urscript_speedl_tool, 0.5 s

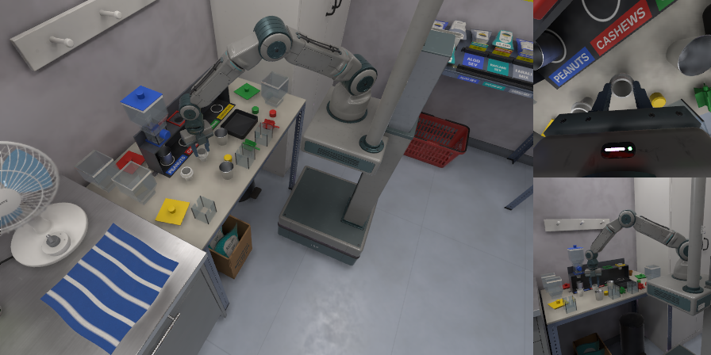R -258 887 795, 0 100 0, 83 0 56, 39. Base. Camera 940, 0 80 60, 100 0 0

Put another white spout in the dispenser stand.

speedl(in_tool([0.011, 0.004, -0.059, 0.00, 0.00, 0.00]), a=5)
rq_move(179)
set_base([0.000, 0.000, 0.000])
